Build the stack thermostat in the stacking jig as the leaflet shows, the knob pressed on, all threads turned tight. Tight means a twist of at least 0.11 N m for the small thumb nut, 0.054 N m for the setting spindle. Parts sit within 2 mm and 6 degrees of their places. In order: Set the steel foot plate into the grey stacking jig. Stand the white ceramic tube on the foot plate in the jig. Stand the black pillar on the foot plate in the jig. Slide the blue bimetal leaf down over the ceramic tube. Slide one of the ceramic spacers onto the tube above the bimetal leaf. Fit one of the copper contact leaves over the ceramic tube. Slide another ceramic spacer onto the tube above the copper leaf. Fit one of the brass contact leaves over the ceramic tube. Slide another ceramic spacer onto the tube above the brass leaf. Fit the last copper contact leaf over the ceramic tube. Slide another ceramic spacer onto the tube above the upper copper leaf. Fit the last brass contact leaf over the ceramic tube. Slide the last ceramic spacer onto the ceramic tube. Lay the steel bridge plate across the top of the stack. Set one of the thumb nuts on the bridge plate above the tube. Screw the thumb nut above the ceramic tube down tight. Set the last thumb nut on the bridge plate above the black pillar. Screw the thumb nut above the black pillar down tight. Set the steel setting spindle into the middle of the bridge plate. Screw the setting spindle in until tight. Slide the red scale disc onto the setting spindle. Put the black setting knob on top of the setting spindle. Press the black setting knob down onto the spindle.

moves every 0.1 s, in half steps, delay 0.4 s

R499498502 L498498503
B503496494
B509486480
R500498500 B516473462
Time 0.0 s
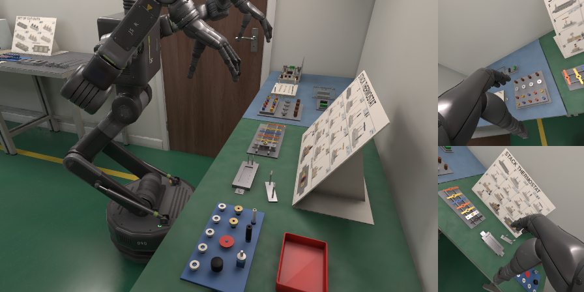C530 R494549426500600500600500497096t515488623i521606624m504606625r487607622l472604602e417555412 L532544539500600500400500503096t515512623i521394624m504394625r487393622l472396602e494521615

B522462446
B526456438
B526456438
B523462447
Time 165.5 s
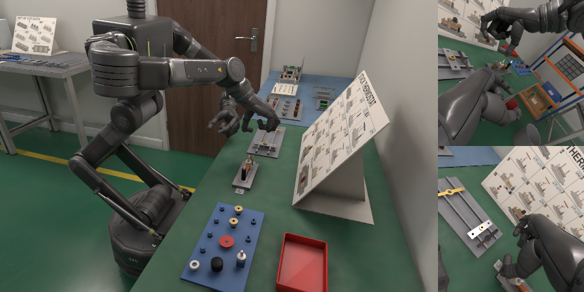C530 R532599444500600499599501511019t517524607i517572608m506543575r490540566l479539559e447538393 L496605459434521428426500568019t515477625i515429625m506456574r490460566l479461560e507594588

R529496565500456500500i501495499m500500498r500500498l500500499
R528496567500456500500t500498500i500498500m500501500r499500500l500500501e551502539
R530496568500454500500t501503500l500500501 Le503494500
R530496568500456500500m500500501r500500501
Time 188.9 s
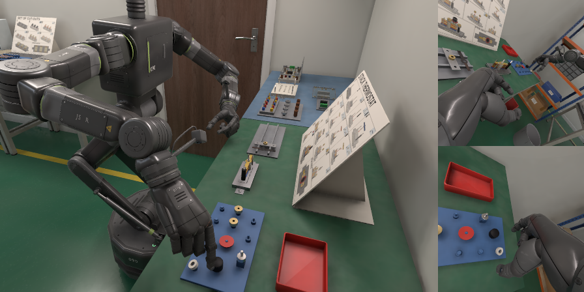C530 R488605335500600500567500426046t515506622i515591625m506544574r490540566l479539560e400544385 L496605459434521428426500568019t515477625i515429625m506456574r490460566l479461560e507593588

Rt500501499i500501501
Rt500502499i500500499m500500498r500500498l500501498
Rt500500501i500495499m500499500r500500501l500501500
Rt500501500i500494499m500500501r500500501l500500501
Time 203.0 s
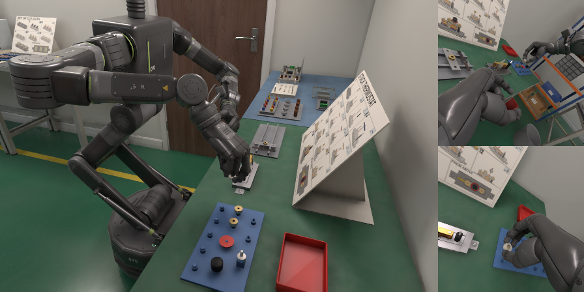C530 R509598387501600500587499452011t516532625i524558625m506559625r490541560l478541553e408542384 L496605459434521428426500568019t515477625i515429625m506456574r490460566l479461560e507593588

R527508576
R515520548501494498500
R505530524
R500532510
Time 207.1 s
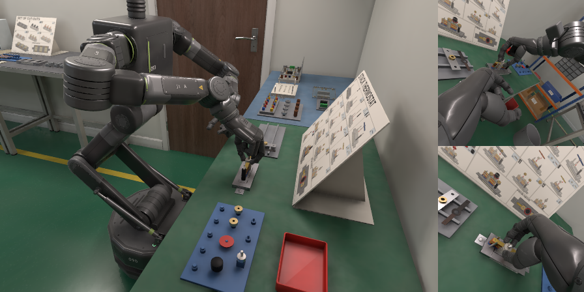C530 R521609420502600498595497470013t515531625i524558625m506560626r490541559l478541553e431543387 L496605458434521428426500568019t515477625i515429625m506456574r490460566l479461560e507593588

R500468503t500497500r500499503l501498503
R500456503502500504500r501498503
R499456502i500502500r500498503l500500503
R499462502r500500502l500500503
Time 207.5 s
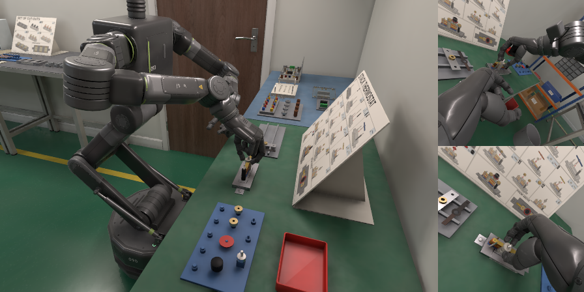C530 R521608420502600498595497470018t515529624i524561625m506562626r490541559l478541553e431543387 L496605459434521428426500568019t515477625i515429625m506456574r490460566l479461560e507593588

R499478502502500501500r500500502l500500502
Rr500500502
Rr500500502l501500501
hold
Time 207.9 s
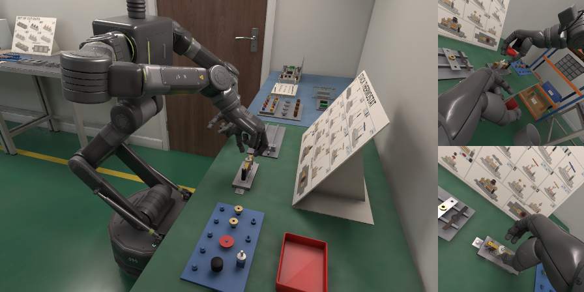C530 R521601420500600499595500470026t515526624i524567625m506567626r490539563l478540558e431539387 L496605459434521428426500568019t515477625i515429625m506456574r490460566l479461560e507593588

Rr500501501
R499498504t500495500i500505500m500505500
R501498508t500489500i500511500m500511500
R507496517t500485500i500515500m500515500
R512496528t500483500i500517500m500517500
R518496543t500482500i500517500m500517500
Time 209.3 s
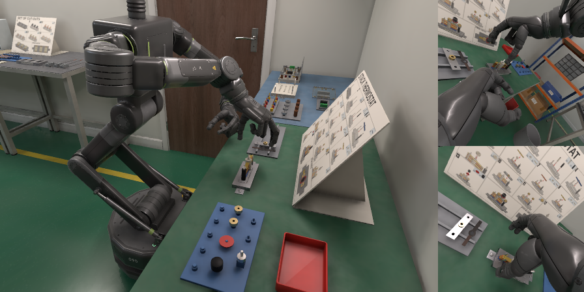C530 R529599435500600500595500470082t515498625i524596626m506595626r490540566l479539559e447538393 L496605459434521428426500568019t515477625i515429625m506456574r490460566l479461560e507594588

R523496554
R516502539
R510508527
R506520516
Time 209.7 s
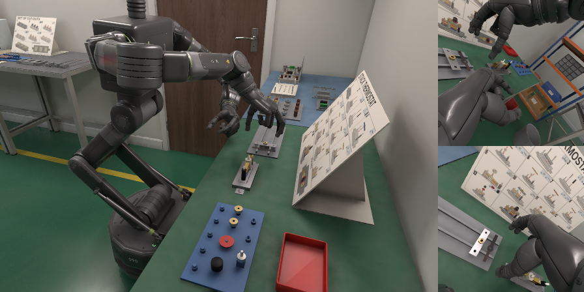C530 R536598450500600500595500469083t515498625i524596626m506596626r490540566l479539559e459537401 L496605459434521428426500568019t515477625i515429625m506456574r490460566l479461560e507593588

R501528508e510510507
R500530503e506512505
R500522500e503508502
R499512502
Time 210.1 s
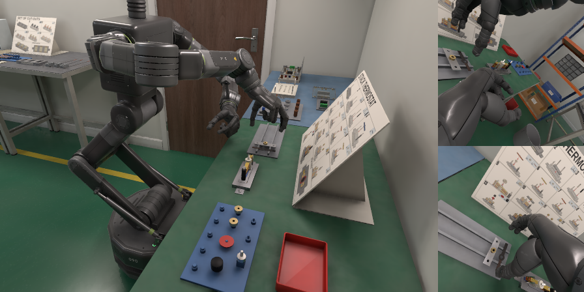C530 R539599456500600500595500469082t515498625i524596626m506596626r490540566l479539559e464538405 L496605459434521428426500568019t515477625i515429625m506456574r490460566l479461560e507593588

hold
hold
hold
R499508502
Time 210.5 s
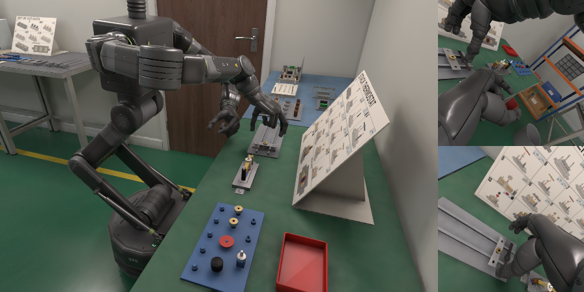C530 R539605457500600500595500469082t515498625i524596626m506596626r490540566l479539559e465540405 L496605459434521428426500568019t515477625i515429625m506456574r490460566l479461560e507593588

R497520500
R497534500
R497538500
R498538503
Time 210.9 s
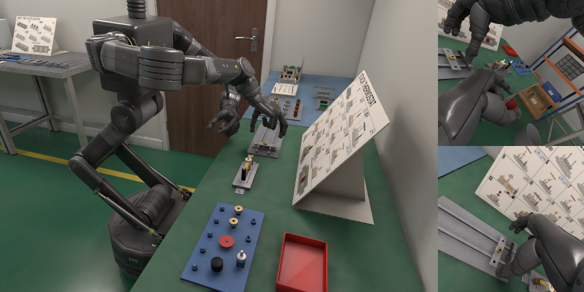C530 R539605457500600500595500469082t515498625i524596626m506596626r490540566l479539559e465540405 L496605459434521428426500568019t515477625i515429625m506456574r490460566l479461560e507593588

R498532503
R499522502
R499514502t500502500i500498500m500498500
R499506502t500504500i500496500m500496500
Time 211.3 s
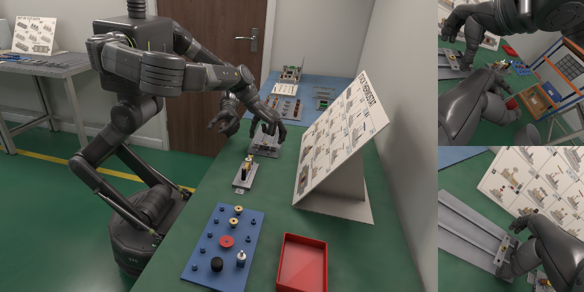C530 R539613457500600500595500469082t515498625i524596626m506596626r490540566l479539559e466544406 L496605459434521428426500568019t515477625i515429625m506456574r490460566l479461560e507593588

Ri500496500
Rt500504500i500496500m500496500
Rt500504500i500496500m500496500
Rt500499500i500501500m500495500
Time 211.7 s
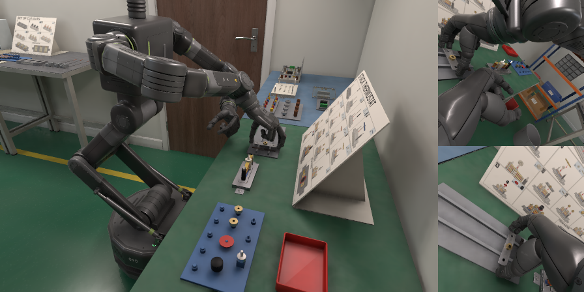C530 R539617457500600500595500470078t515500625i524593626m506594626r490540566l479539559e466547406 L496605459434521428426500568019t515477625i515429625m506456574r490460566l479461560e507593588

Rt500503500i499499500m500499499
Rt501508500i499497500m500498499r500500497l500500498
hold
R500498500t500508500i500496500m500496500r500500497l500500497
Ri500495500r500500497
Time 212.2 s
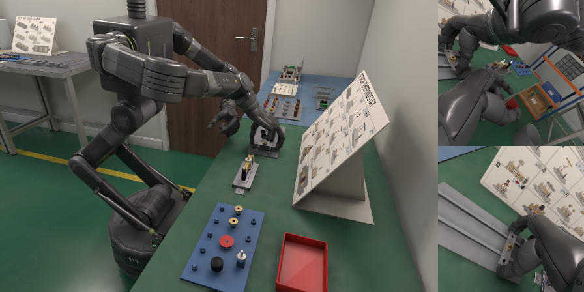C530 R539617457500600500595500470074t515501624i524591626m506590626r490540566l479539559e466547406 L496605459434521428426500568019t515477625i515429625m506456574r490460566l479461560e507593588

Rr500500497l501501498
Rr500500497l501501498
R497492500
R497484500r500501498l500500498
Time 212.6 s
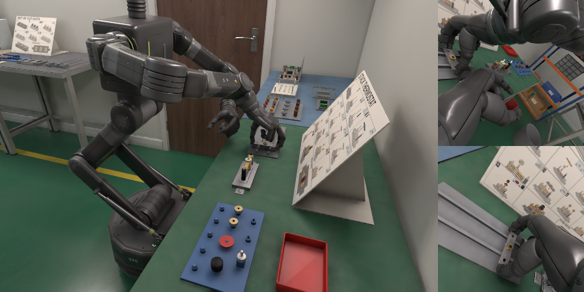C530 R539617457500600500595500469072t515503624i524590625m506590625r490540562l479539556e466547406 L496605459434521428426500568019t515477625i515429625m506456574r490460566l479461560e507593588

R499474502e502480501
R498468503
R498466503r499501499l500501499
R497468500
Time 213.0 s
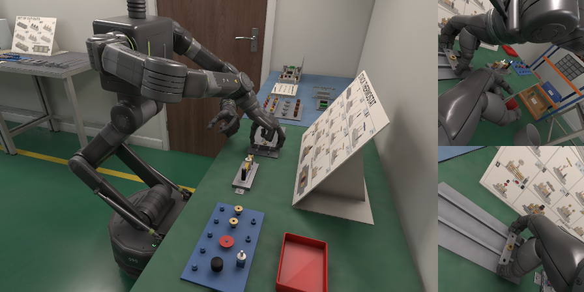C530 R539616457500600500595500469072t515503624i524590625m506590625r490540560l479540554e466547406 L496605459434521428426500568019t515477625i515429625m506456574r490460566l479461560e507593588

R500478500
hold
hold
hold
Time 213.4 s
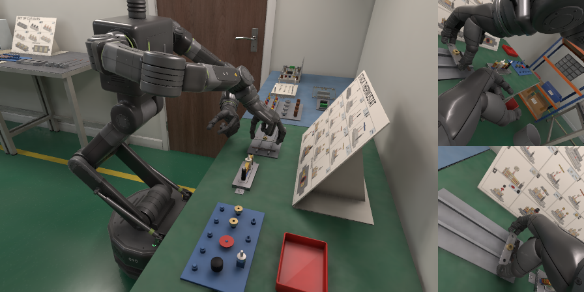C530 R539610457500600500595500470072t515503624i524590625m506590625r490541558l478541553e466543405 L496605459434521428426500568019t515477625i515429625m506456574r490460566l479461560e507593588

hold
R495492494498508499500
R490484483498516499500
R482474467500532500500
R478468455500544500500
R474466447500554500500e490482493
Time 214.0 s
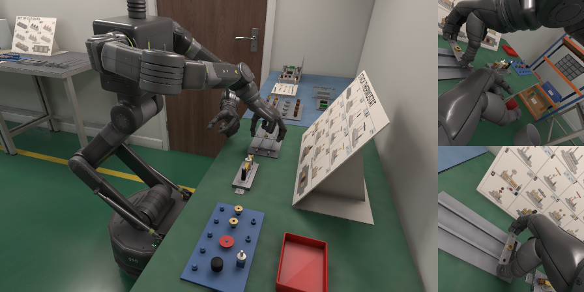C530 R539609457500600500595500469072t515503624i524590625m506590625r490542558l478541552e465542405 L496605459434521428426500568019t515477625i515429625m506456574r490460566l479461560e507593588

R474468447500560500500e494482495
R474474447500562500500e497488498
R476480448500564500500e500494500
R476484448500564500500e500498500
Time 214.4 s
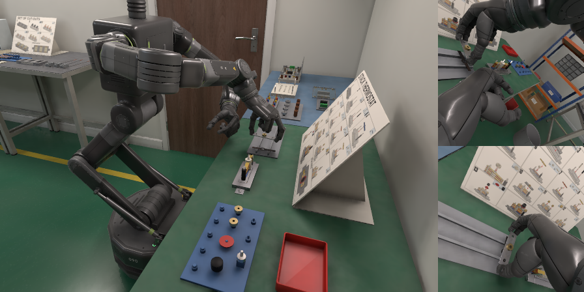C530 R536605450500600500586500449072t515503624i524590625m506590625r490542558l478541552e463540404 L496605459434521428426500568019t515477625i515429625m506456574r490460566l479461560e507593588

R475488450500564500500e500500500
R475492450500562500500e502502501
R476492448500562500500e500502500
R475492445500562500500e498496499
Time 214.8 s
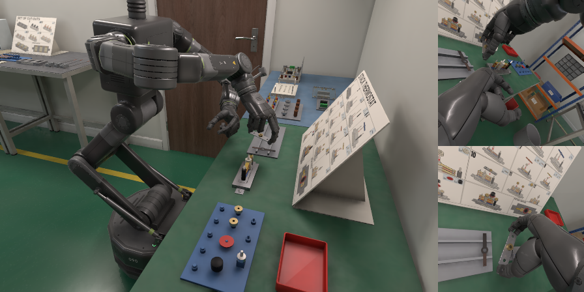C530 R532601440501600500559500419072t515503624i524590625m506590625r490542558l478541552e463538403 L496605459434521428426500568019t515477625i515429625m506456574r490460566l479461560e507593588

R472492443502562501500e497480500
R472494440502562501500e492470497
R470492439500558500500e491464499
R474496447500548500500e491470499 Le500498500
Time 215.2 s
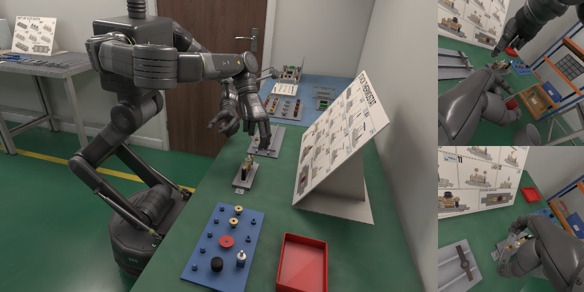C530 R527599430501600501521500402072t515503624i524590625m506590625r490542558l478541552e462538403 L496605459434521428426500568019t515477625i515429625m506456574r490460566l479461560e507593588

R479498458500536500500e492482497
R486512475499520502500e497500498
R493522490
R497524498
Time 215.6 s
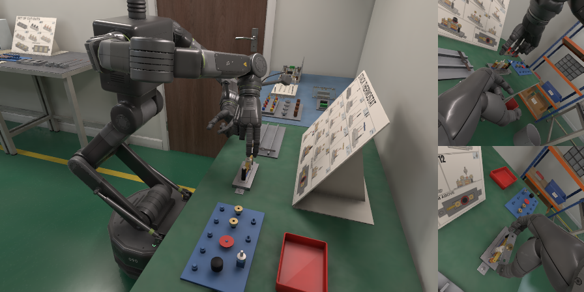C530 R522599418501600501481501402072t515503624i524590625m506590625r490542558l478541552e460532402 L496605459434521428426500568019t515477625i515429625m506456574r490460566l479461560e507593588

R499522502
R499510502
hold
Rt499508501r500501499
